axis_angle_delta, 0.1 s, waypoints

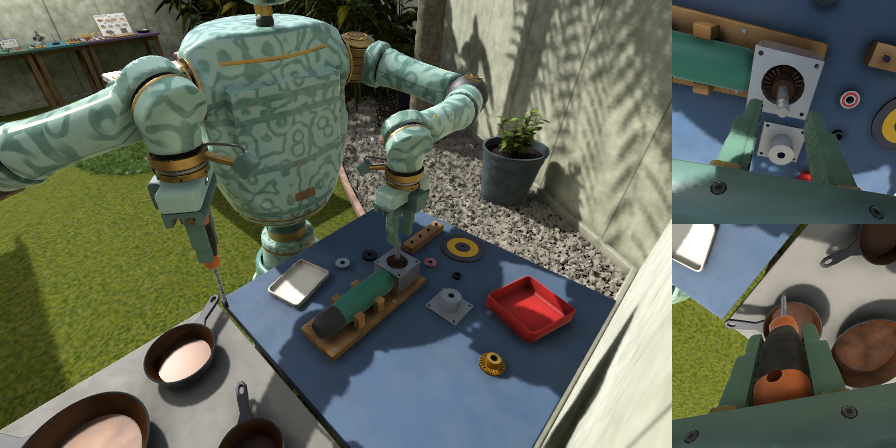R 399 -308 271, -1 -3 -100, 88 -47 1, 30. L 443 49 143, 0 0 -100, -11 99 0, 36. Base. Camera 839 -376 585, -67 45 -58, 59 81 -5

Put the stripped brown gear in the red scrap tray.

right position: 0.0 0.0 0.0; rotation: 0.45 0.03 0.89 0.3; gripper: 0.0
left position: -0.3 -0.2 -2.3; rotation: -0.98 0.01 0.19 0.5
base: 0.0 0.0 0.0
